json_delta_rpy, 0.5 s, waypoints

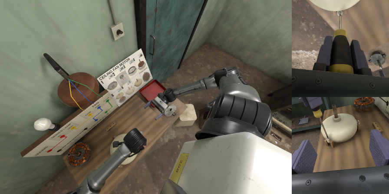R 276 -254 1001, 26 96 -9, 96 -26 0, 94. L 248 -58 1023, 0 0 -100, 48 -88 0, 29. Base. Camera 192 -52 1675, 23 -37 -90, -85 -53 0

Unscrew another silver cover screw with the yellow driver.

{"right": {"position": {"x": 0.1, "y": 0.7, "z": -1.0}}, "left": {"position": {"x": 0.6, "y": 2.8, "z": 0.0}, "rotation": {"roll": -0.1, "pitch": 0.1, "yaw": -65.1}, "grip": 0.00}}
